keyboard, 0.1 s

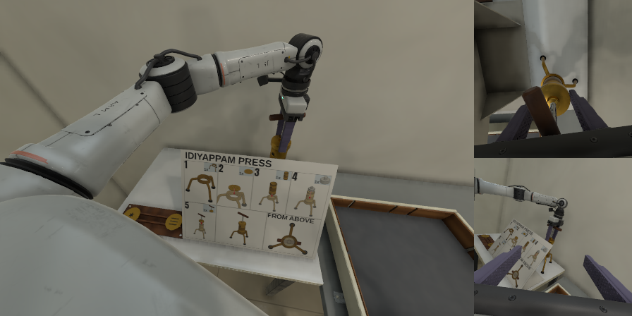R 399 182 -12, -50 15 85, 84 -17 52, 128. L 150 338 424, 0 100 0, 6 0 100, 68. Base. Head 30 45. Camera 1360, 0 70 71, 100 0 0

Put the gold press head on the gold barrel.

L> f2 x10
